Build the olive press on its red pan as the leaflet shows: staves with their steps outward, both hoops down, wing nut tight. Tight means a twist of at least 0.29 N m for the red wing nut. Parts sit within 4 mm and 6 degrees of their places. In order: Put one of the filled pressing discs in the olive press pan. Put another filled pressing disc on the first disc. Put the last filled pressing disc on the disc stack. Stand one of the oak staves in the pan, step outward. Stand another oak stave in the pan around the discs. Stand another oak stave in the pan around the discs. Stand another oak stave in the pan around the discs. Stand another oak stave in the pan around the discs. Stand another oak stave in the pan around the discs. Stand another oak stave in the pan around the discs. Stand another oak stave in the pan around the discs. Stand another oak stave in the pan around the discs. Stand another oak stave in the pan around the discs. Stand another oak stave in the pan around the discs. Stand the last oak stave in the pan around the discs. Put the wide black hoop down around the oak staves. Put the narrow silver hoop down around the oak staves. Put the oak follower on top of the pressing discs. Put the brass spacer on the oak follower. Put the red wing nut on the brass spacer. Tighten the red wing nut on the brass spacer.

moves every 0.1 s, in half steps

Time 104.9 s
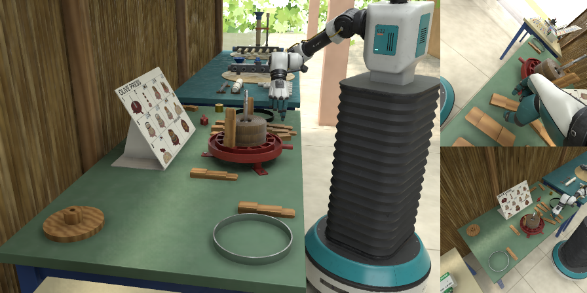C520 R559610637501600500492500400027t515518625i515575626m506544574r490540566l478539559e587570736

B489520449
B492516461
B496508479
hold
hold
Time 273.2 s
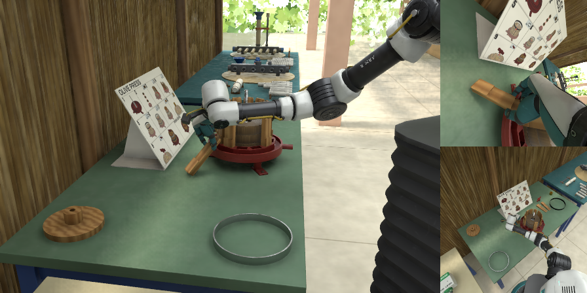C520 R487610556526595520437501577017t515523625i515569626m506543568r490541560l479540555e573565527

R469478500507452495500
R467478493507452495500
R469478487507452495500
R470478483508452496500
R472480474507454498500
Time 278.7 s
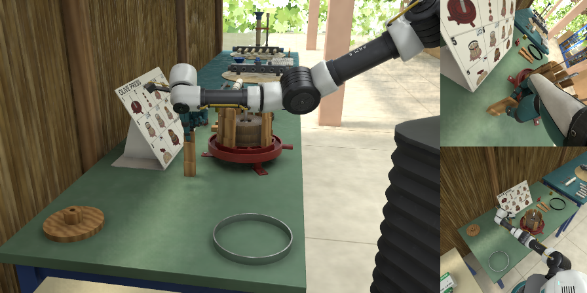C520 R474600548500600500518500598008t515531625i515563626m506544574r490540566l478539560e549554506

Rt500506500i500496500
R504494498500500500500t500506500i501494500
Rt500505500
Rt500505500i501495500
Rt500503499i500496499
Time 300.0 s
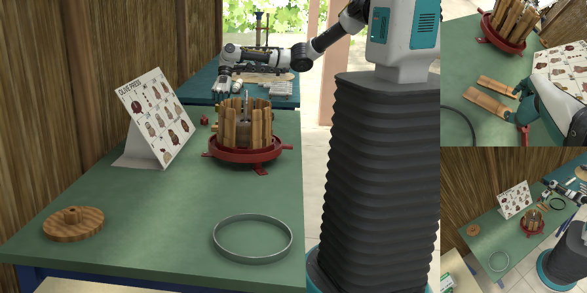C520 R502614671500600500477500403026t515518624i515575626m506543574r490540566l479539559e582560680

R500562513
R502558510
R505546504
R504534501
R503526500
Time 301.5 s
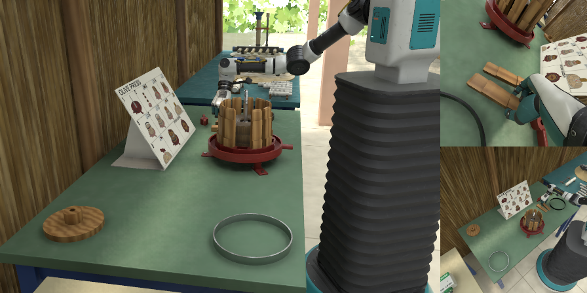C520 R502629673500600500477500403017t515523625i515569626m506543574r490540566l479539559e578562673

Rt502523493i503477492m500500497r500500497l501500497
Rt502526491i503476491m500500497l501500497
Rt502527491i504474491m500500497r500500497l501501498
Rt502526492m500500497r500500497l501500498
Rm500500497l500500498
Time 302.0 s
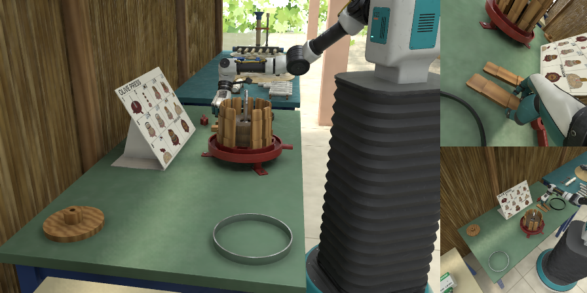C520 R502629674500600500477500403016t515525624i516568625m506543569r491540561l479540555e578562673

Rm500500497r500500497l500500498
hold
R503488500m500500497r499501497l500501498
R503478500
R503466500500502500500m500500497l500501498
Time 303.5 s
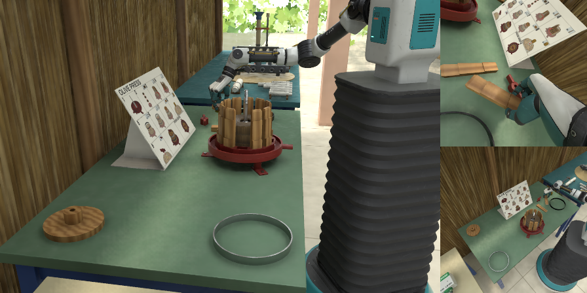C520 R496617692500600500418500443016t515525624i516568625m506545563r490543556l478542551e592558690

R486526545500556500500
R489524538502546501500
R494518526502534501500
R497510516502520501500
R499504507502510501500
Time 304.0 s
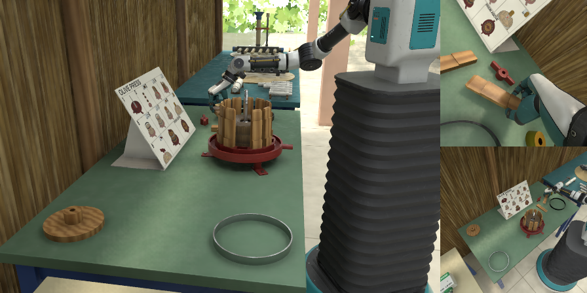C520 R493622700500600500404500471016t515525624i516568625m506545563r490543556l478542551e593560688

hold
R501498498500502500500
Rt504526491i503475491
hold
hold
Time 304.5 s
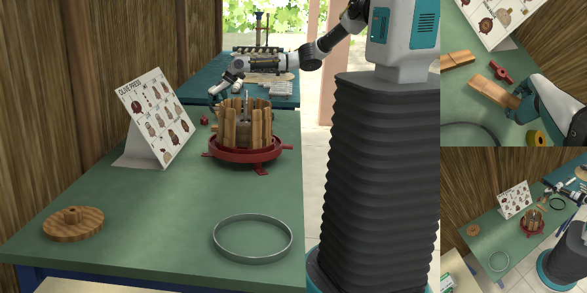C520 R493623700500600500404500472016t516525624i515568625m506545563r490543556l478542551e593561687

R503504497
R503514497
R503520497
R501518498
R503516500
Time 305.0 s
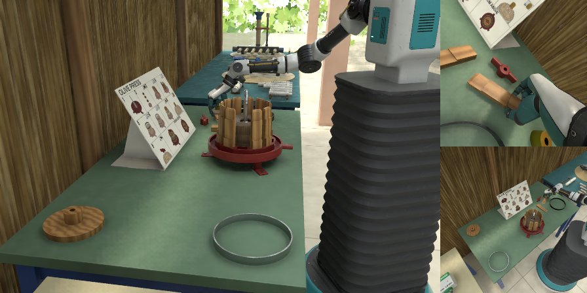C520 R493627700500600500404500472016t516525624i515568625m506545563r490543556l478542551e592562685

R503512497
R503506497
Rt501526492
hold
hold
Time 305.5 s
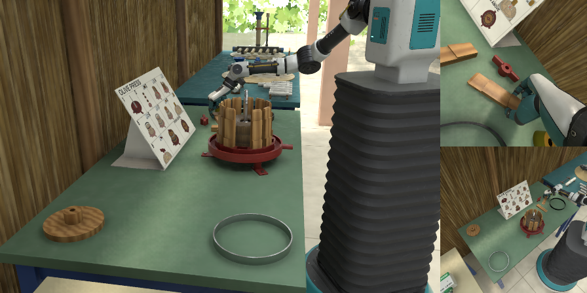C520 R493629700500600500404500472016t515525624i515568625m506545563r490543556l478542551e591563684

Rt501513497i502487497
Rt501500500i500500501
Rt501498500i500502500
Rt501496500i500504500
Rt500493500i500507499m500500502r500499502l500499501
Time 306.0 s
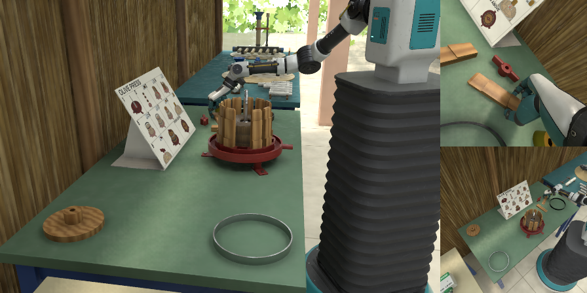C520 R493629700500600500404500472022t516521624i515572626m506545563r490543556l478542551e591563684

Rm500499507r500497503l500500503
Rt499497500m500498507r500498506l500499504
Rm500499507r500499504l501497504
Rm500500505l501498505
Rr500500502
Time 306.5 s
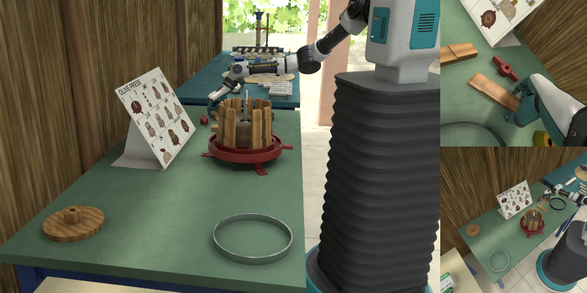C520 R493629700500600500404500472028t515517624i514577625m506544573r490541562l479539557e591563684

Rm500500502r500500502
Rr500500502l500500502
Rr500500502
R501492498r500500502
R503478497r500500502
R504460495t500501500i501499500
R508444481t500506500i501495500m500500499l501500499
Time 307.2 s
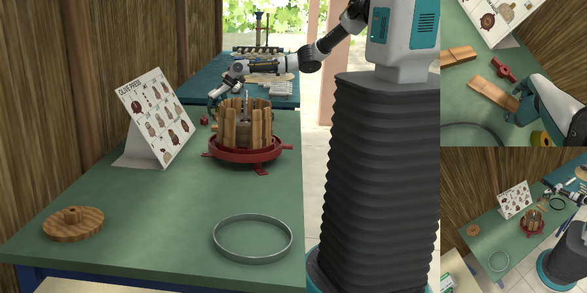C520 R493626699499600500404500472028t515517624i515577625m506543574r490540566l478539560e592562686

R515438460t500501500i501500500m500500501l501500500
R522438440t500507499i500494499m500500499r500500499l500500499
R522442433t500498500i500501500m500500501r500499500l500500501
R519454437l500500501
R513468456r500500501l501500500
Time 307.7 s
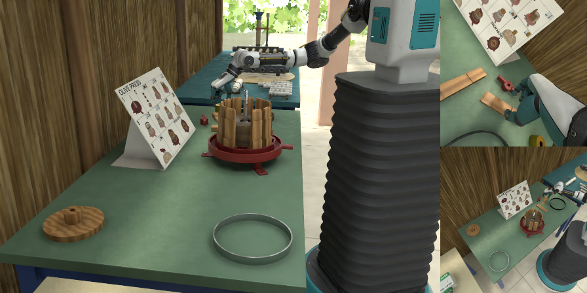C520 R497612686499600501404499472024t515520624i515574625m506543574r490540566l479539560e601559693

R509482474
R503488487l500500499
hold
hold
hold
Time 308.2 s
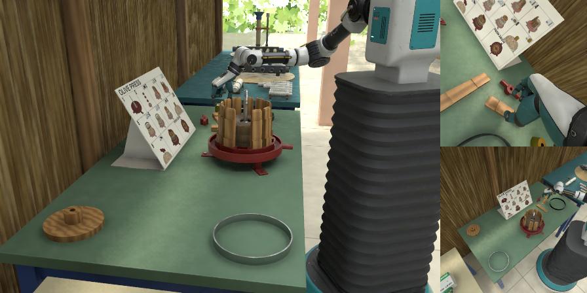C520 R498610683500600500404500472026t515519624i516575625m506543575r490540566l479539559e602558694

R501516498
R500536497500502500500
R498558496501506498500
R497562495
R498558496500504500500
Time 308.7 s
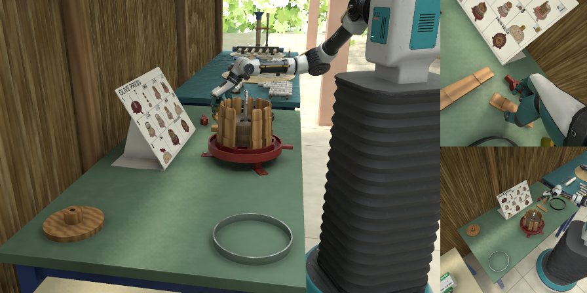C520 R498622683500600500403500475026t515519624i516575625m506543575r490540566l479539559e601565687

R500546497
R501536498
R501526498
R501514498
hold
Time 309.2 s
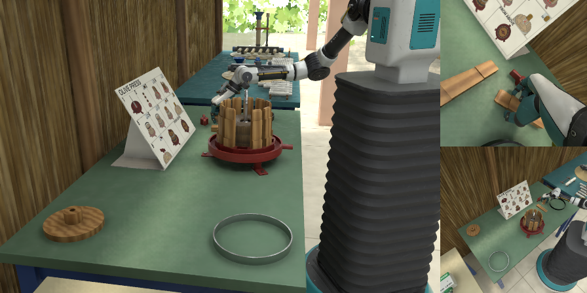C520 R497630683500600500403500475026t515519624i516575625m506543575r490540566l479539559e600570682

hold
Rt500505500i500496500
hold
Rt500505500i500496500
Rt500504500i500496500
Rt499504500i499496500
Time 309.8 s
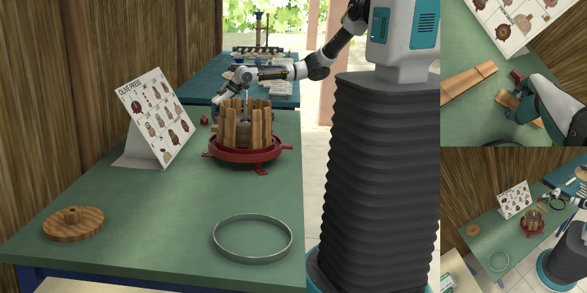C520 R497630683500600500403500475018t515524625i515571625m506543574r490540566l479539559e600570682

Rt499500500i499500500
Rt500504499i500496499m500500499r500500499l500500499
Rm500500497r500500497l500500498
Rt501506499i501494499l501500497
Rm500500497r500500497
Rm500500497r500500497l501501498
Ri500495499m500500497l500501498
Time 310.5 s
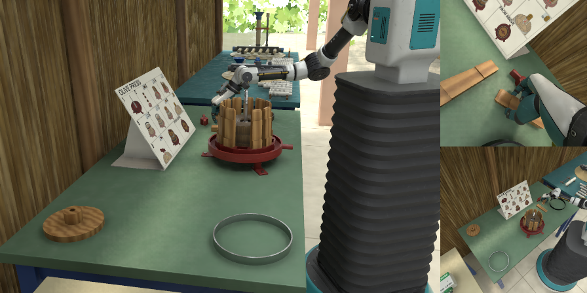C520 R497630683500600500403500475017t515525624i515570625m506543570r490540562l479540556e600570682

Rt500505499m500500497r500501498
hold
R501484498
R501466498
R501442498
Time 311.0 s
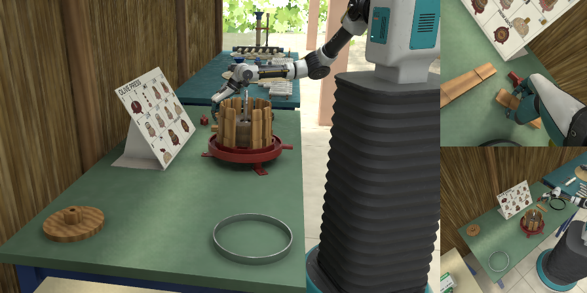C520 R497626683500600500403500475017t515525624i515570625m506543567r491541561l479540555e600569683

R501426498498502499500
R498424499498508499500
R493434496498516499500
R485448496500528500500
R483456496500540500500
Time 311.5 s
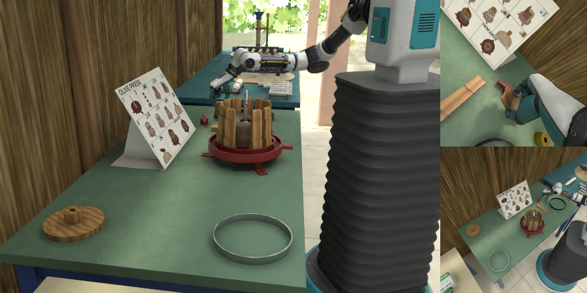C520 R495610682500600499401500490017t515525624i515570625m506543567r491541561l479540555e600563689

R484466497500548500500
R487472500500552500500
R496476499500554500500
R510478501500552500500
R521482500500548500500
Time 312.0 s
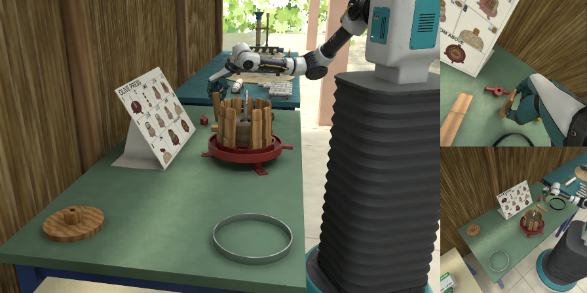C520 R494604683500600498406500535017t515525624i515570625m506543567r491541561l479540555e597569682

R527486499499542502500
R521490500493530505500
R513492500484516510500
R507496504478506510500
R506496502477500512500
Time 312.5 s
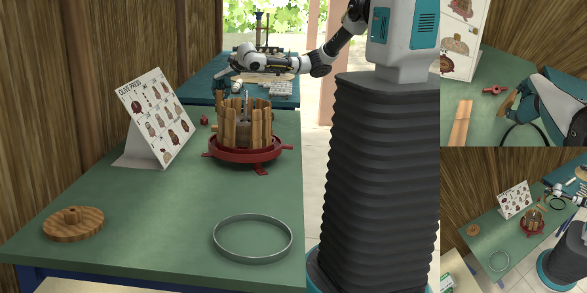C520 R497603683493599487414500551017t515525624i515570625m506543567r491541561l479540555e602567686

R504496501482500509500
R501496498489500507500
hold
hold
hold
hold
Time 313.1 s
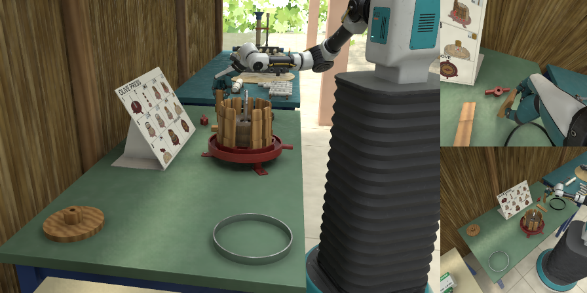C520 R497603683489597480414500551017t515525624i515570625m506543567r491541561l479540555e605563691

R503496503496500505500t500509498i502491498m500501499r499501499l500501499
R505494504494500508500t500511498i502489498m500501498r499501498l500501498
R506502502493500505500m500500497r500501497
R503508500497500503500t501508498i501492498m500500498r500500498
Rt500503499i500497499m500500501r500500501l500500501
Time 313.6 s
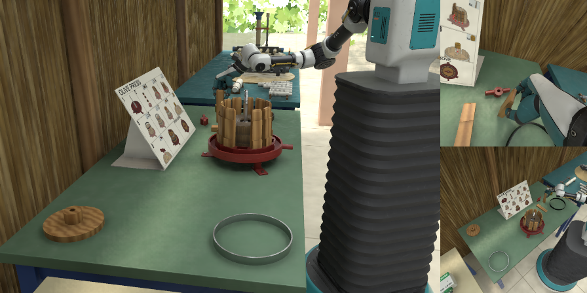C520 R498604683485596477414499551016t514525624i516569625m506544565r490542558l478541553e607561694

Rt500499500i500501500
R500498497t500497500i500503500
Rt500495500i500504500
hold
Rt501496500m500500502r500500502l500500501
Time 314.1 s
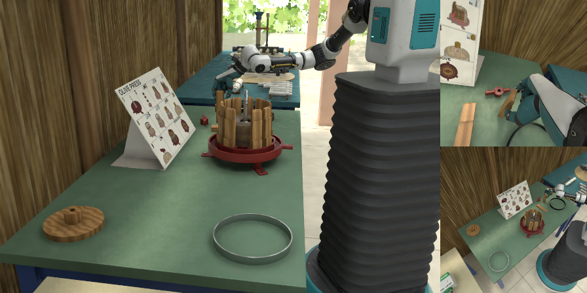C520 R498605683485596477414499551023t514520624i515574625m506544566r490542560l478541554e607561694

Rm500499505l500500502
R501494496t501495500i500505500m500500506
R499482492503500497500m500500505r500500502l500500502
R495468488507500495500
R492470488508492494500r500500502l500500502
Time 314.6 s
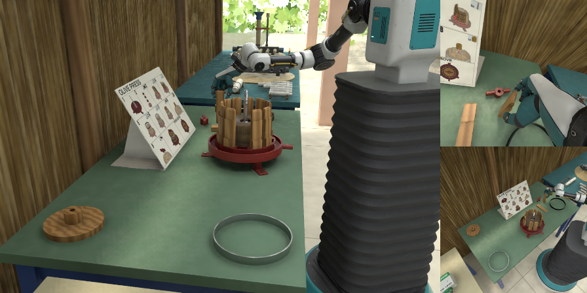C520 R497602682487597479414499551031t515515624i515579625m506544573r490542563l478541557e606562693

R493480489508482494500m500500501r500500502
R497490495508464496500
R500494497508452496500l501499501
R500496500507446498500r500499501
R500494497507446498500
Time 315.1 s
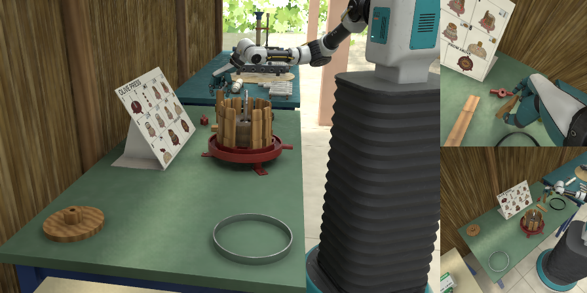C520 R497600681496599483402500522032t515515624i515579625m506544574r490541565l478540559e603557696

R500494497507448501500r500499501l500499501
R500496497507450501500t500506500i500495500
R500496497507452501500t500512500i500488500
R500496497507454501500t500512500
R501496496506454502500t500501500i500499500l501500500
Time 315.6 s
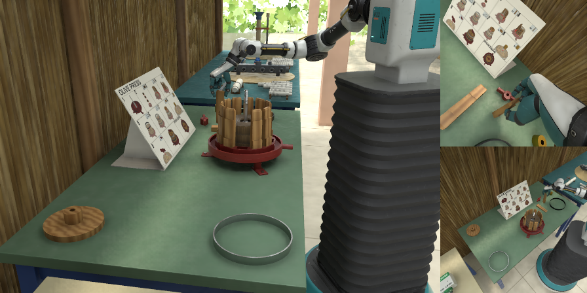C520 R496600681502599489402500479017t515524624i515569625m506544574r490540566l478539559e599552697

R501496496506454502500t500504499i500496499m500500499r500500499l501500499
R501496496506454502500t500503500i500496500m500500501r500500501l501500500
R503496497506452502500t500503500i500497500m500500501
R503496497506450502500t500498500i500502500m500500501r500500501
R501496498506448505500t500504499i500497499m500500499r500500499
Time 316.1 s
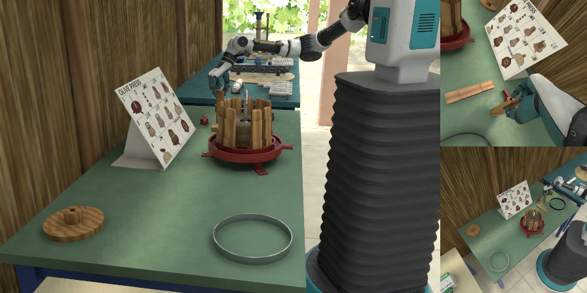C520 R496599681503600496419500441013t515527624i516567625m506544575r490540566l479539559e593552694

R503496497506448505500t500501500i500498500m500500499r500500499
R503496497506450505500t500503500i500498500
R503496497505460504500t500506499i500495499m500500497r500500498l500500498
R503496497502474504500t500502501i500498501m500500501r500500501l499500500
Rt500502501r500500501l500500501
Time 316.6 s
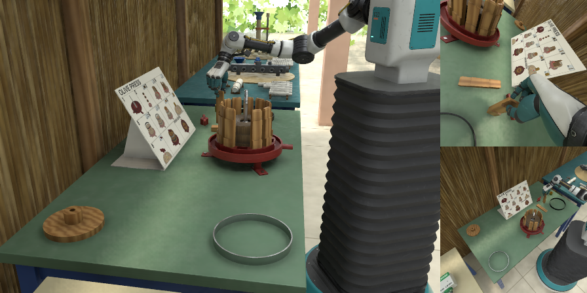C520 R496599681500600500446500416006t515532624i516563625m506543572r490540565l479539558e585553689

R501496498500496500500t500501501i500498501
Rt500504500i500495500
Rt500505500i500494500
R504496498t499505500i500494500
Rt500505500i501494500
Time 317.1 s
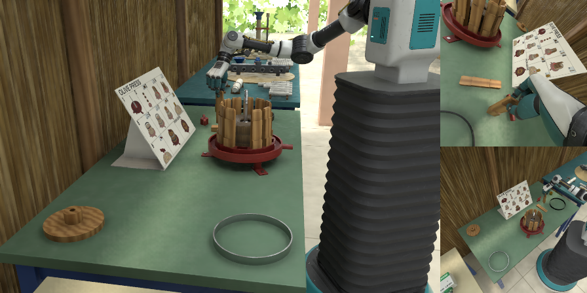C520 R496599681500600500448500415000t515535625i516558626m506544575r490540566l479539560e585553689

Rt500503499i501496499m500500499
Rt501507497i501492497m500500498r500500498l500500498
Rt502512495i502489495m500500497r500500497
Rm500500497r500500497l501500497
Rt501512496i502488496m500500497r500500497
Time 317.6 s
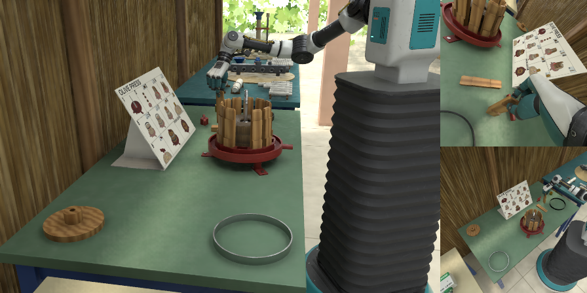C520 R496599681500600500448500415000t515537624i516557625m506544572r490540564l479539558e585553689

Rm500500497r500500497l501501497
Rm500500497r500500497
Rm500500497r500500497l500500498
Rm500500497r500500497l500500498
R501488498
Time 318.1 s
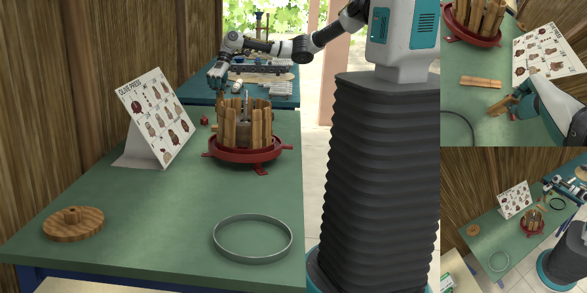C520 R496599681500600500448500415000t515537624i516557626m507544567r490540559l479540554e585553689

R501474498m500500497r500501498l500501498
R504456498
R505442497503504500500
R508444496505510497500m500501498r499501499l500501499
R512460492509522495500
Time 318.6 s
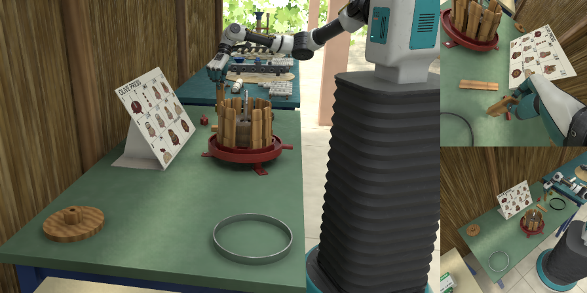C520 R497590681501600502445502416000t515537624i516557626m507544564r490541557l479541552e586549692

R517480483514530493500
R521490475514536493500t502512497r500501499
R520490470511538496500
R522490464508538499500
R523486457506536502500
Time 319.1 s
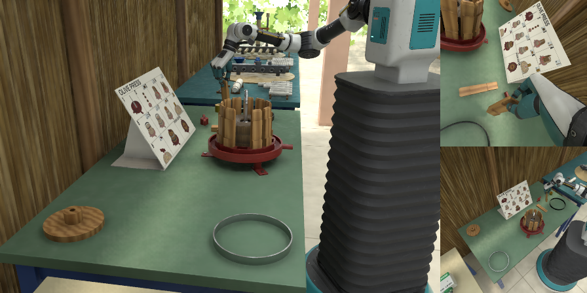C520 R501587675507599511423512437000t515537625i516557626m507545563r490542556l478542551e593549697

R527484449501534506500
R528482442498534509500
R530478436494532510500
R532476433489528509500
R533476436487522510500
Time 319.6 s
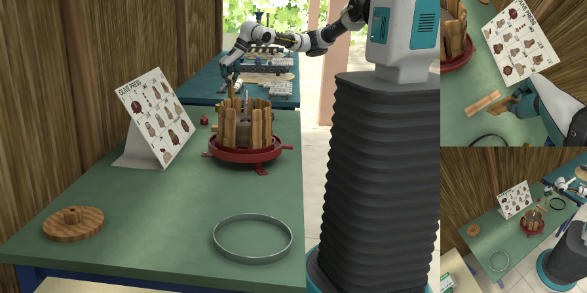C520 R508583661503600506408505461000t516537625i516557626m507545563r490542556l478542551e601548701

R528480445488518508500
R518486460492512506500
R509492476496508505500
hold
R501496496
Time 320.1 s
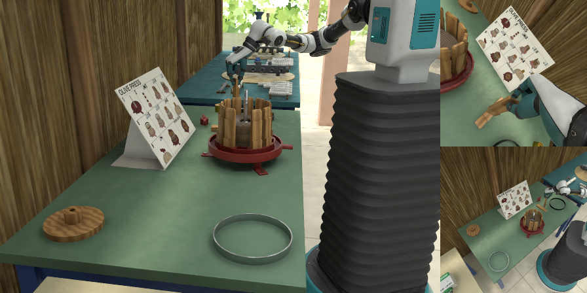C520 R512580652497600500404497471000t516537625i516557626m507545563r490542556l478542551e604549702

hold
hold
hold
hold
R498498496
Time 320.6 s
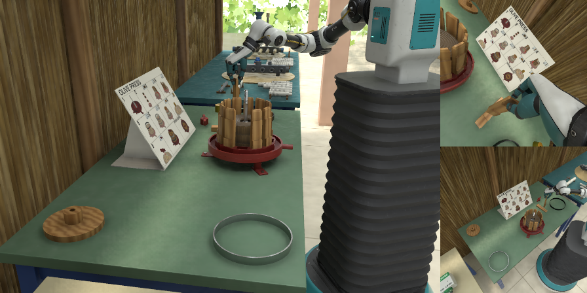C520 R512580652497600500405498470000t516537625i516557626m507545563r490542556l478542551e604548702

R497500495
hold
hold
hold
hold
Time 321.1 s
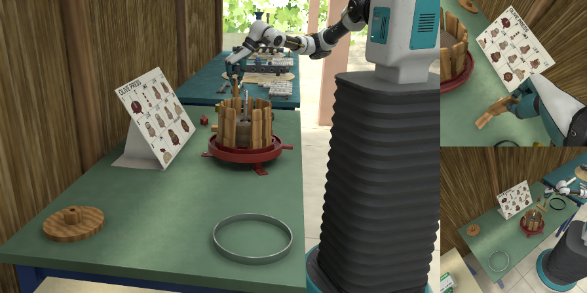C520 R512580652497600500405498470000t516537625i516557626m507545563r490542556l478542551e604551700

B496503502
B490510505
B483517509
B476524513
B469529516
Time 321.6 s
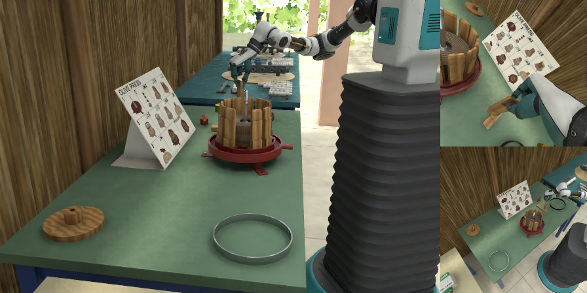C520 R518581644498600500405498468000t516537625i516557626m507545563r490542556l478542551e609551694

B465533519
B461537521
B458540522
B456541523
B457541523
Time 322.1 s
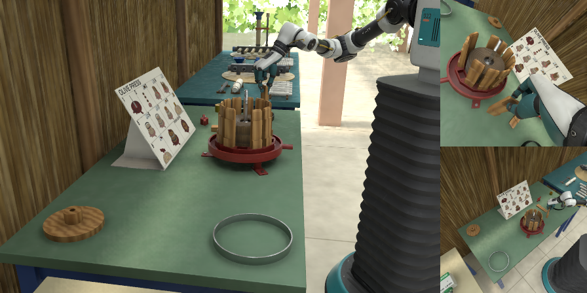C520 R541580620498600500408498461000t516537625i516557626m507545563r490542556l478542551e627551678

B458540522
B460538521
B464534519
B469530517
B475524513
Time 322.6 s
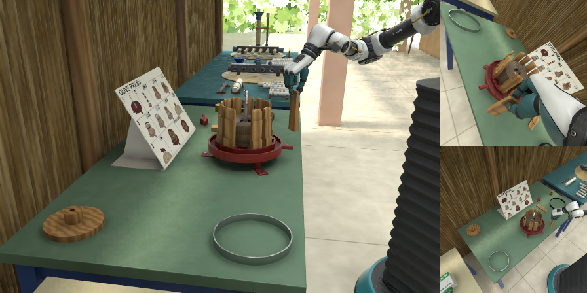C520 R565580600497600500411497454000t516537625i516557626m507545563r490542556l478542551e646551664

B482518510
B489511506
hold
hold
B500500500
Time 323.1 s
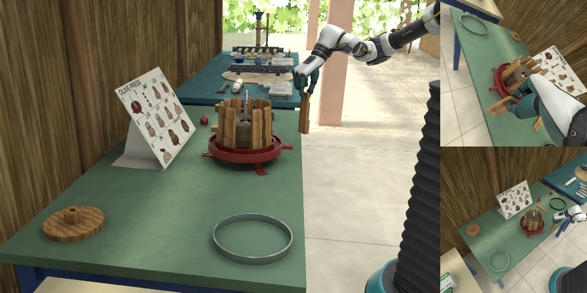C520 R570580595497600500412498452000t516537625i516557626m507545563r490542556l478542551e651551660

hold
hold
hold
hold
hold
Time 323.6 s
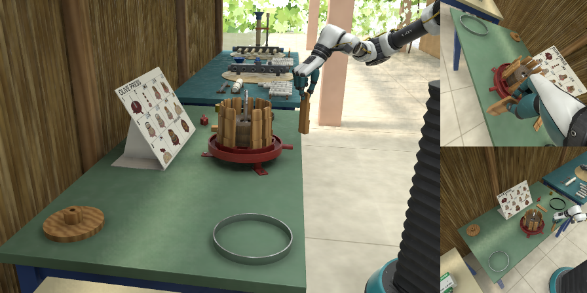C520 R571580594497600500412497452000t516537625i516557626m507545563r490542556l478542551e651551660

R491496492500508500500
R482490485500518500500
R475486474500526500500
R469482466500532500500
R466480463500538500500
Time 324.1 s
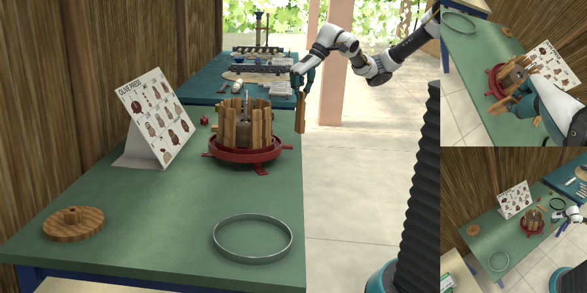C520 R566578591497600499406497467000t516537625i516557626m507545563r490542556l478542551e648569639

R461478462503540500500
R461478462503542500500
R460478461502544501500
R460478461502544501500
R457482464502542501500
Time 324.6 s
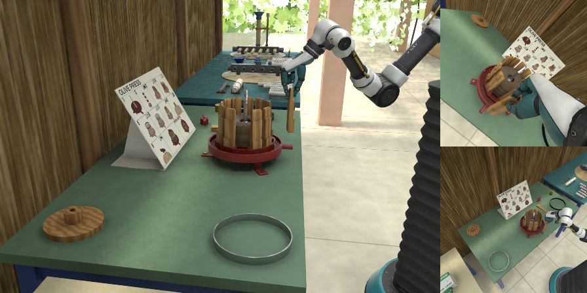C520 R555574581498600500400498503000t516537625i516557626m507545563r490542556l478542551e639577600

R458496475502532501500
R458512485502522501500
R459524497
R461530504500504500500
R468524507
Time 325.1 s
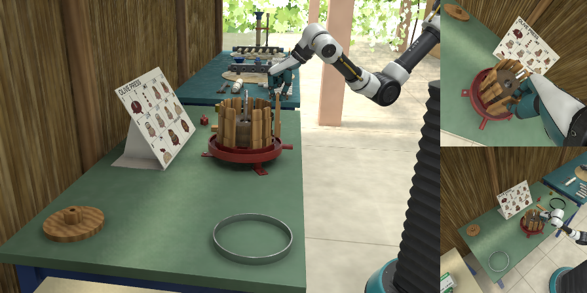C520 R544578578498600501402498520000t516537625i516557626m507545563r490542556l478542551e634573590

R478512505
R486502501
R493498499
hold
hold
